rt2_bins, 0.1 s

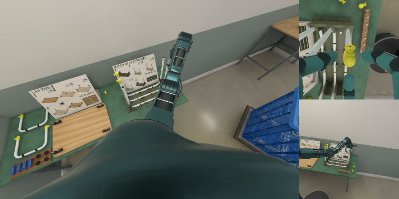R 621 -300 377, -2 -1 -100, -97 22 2, 41, tips 0 -29 152, 25 14 152, -25 14 152. Base. Camera 95 -13 898, 48 -10 -87, -20 -98 0

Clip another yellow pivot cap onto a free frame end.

0 127 123 141 123 123 131 182 128 128 128 128 128 128 128 128 128 128 128 128
